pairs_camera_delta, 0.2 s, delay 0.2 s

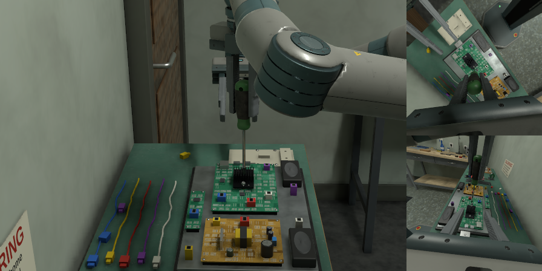R 80 -47 1355, -5 78 -63, -100 -1 7, 60. L 81 -55 1201, 3 92 38, 83 19 -52, 33. Base. Camera 629, -2 -92 -39

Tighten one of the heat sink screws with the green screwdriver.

R: position x=+0 y=+0 z=+0 | L: position x=+1 y=+12 z=+6 rotation rx=+0.8 ry=+16.1 rz=+6.9 grip=-10 | base forward=+0 left=+0 turn_left=+0.0
